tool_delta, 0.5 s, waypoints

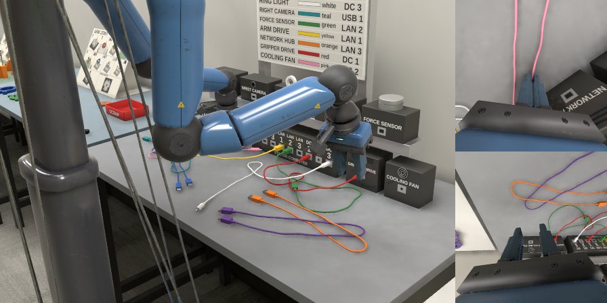R 245 478 1038, 21 94 27, -80 1 60, 34. L -23 635 1641, 3 99 15, 16 -15 98, 5. Base. Camera 654, -2 38 93, 100 5 0

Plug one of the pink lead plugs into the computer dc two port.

R500500500500501499500 L516461484500497522495 B500500500
